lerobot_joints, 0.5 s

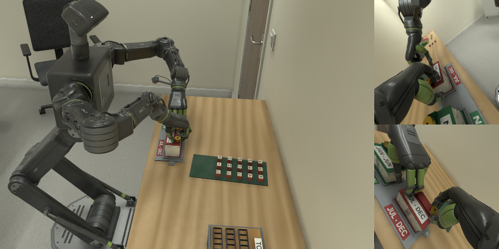R joints 114 57 -114 136 59 -55 65, 403 -135 90, 6 4 -100, 89 44 7, 21, tips 15 27 124, 23 64 125, 6 63 125, -10 40 66, -21 39 59. L joints 85 41 -90 116 103 -38 -23, 374 -22 76, 0 -28 -96, -1 96 -28, 33, tips 15 -23 124, 24 -71 125, 6 -71 125, -10 -40 66, -21 -39 59. Torso joints 357. Base. Camera 469 -1238 880, -2 84 -55, 100 5 3
{"right_j1.pos": 113.7, "right_j2.pos": 57.3, "right_j3.pos": -113.9, "right_j4.pos": 136.3, "right_j5.pos": 58.9, "right_j6.pos": -54.8, "right_j7.pos": 65.2, "right_grip.pos": 22, "right_thumb_x.pos": 15.1, "right_thumb_y.pos": 27.3, "right_thumb_z.pos": 124.2, "right_index_x.pos": 23.3, "right_index_y.pos": 64.1, "right_index_z.pos": 125.3, "right_middle_x.pos": 6.5, "right_middle_y.pos": 63.4, "right_middle_z.pos": 124.8, "right_ring_x.pos": -9.6, "right_ring_y.pos": 40.3, "right_ring_z.pos": 65.6, "right_little_x.pos": -21.0, "right_little_y.pos": 39.3, "right_little_z.pos": 58.9, "left_j1.pos": 84.7, "left_j2.pos": 40.7, "left_j3.pos": -89.7, "left_j4.pos": 115.8, "left_j5.pos": 103.5, "left_j6.pos": -38.2, "left_j7.pos": -23.5, "left_grip.pos": 35, "left_thumb_x.pos": 15.4, "left_thumb_y.pos": -22.8, "left_thumb_z.pos": 124.5, "left_index_x.pos": 24.0, "left_index_y.pos": -71.3, "left_index_z.pos": 125.2, "left_middle_x.pos": 6.2, "left_middle_y.pos": -70.5, "left_middle_z.pos": 125.1, "left_ring_x.pos": -10.2, "left_ring_y.pos": -40.3, "left_ring_z.pos": 65.7, "left_little_x.pos": -21.2, "left_little_y.pos": -39.3, "left_little_z.pos": 59.5, "t1.pos": 357.4, "forward.pos": 0.0, "left.pos": 0.0, "turn_left.pos": 0.0}

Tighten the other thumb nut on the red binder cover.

{"right_j1.pos": 112.8, "right_j2.pos": 54.8, "right_j3.pos": -112.7, "right_j4.pos": 137.5, "right_j5.pos": 55.7, "right_j6.pos": -61.1, "right_j7.pos": 75.4, "right_grip.pos": 2, "right_thumb_x.pos": 18.3, "right_thumb_y.pos": 57.0, "right_thumb_z.pos": 113.3, "right_index_x.pos": 21.7, "right_index_y.pos": 49.1, "right_index_z.pos": 120.2, "right_middle_x.pos": 5.4, "right_middle_y.pos": 49.4, "right_middle_z.pos": 119.0, "right_ring_x.pos": -9.6, "right_ring_y.pos": 40.4, "right_ring_z.pos": 63.7, "right_little_x.pos": -20.9, "right_little_y.pos": 39.3, "right_little_z.pos": 57.2, "left_j1.pos": 84.6, "left_j2.pos": 40.2, "left_j3.pos": -90.4, "left_j4.pos": 115.4, "left_j5.pos": 103.2, "left_j6.pos": -38.8, "left_j7.pos": -23.2, "left_grip.pos": 34, "left_thumb_x.pos": 15.6, "left_thumb_y.pos": -23.1, "left_thumb_z.pos": 124.9, "left_index_x.pos": 24.3, "left_index_y.pos": -70.6, "left_index_z.pos": 125.4, "left_middle_x.pos": 6.8, "left_middle_y.pos": -69.5, "left_middle_z.pos": 126.2, "left_ring_x.pos": -10.3, "left_ring_y.pos": -40.3, "left_ring_z.pos": 65.8, "left_little_x.pos": -21.0, "left_little_y.pos": -39.4, "left_little_z.pos": 59.1, "t1.pos": 357.1, "forward.pos": 0.1, "left.pos": 0.0, "turn_left.pos": 0.0}
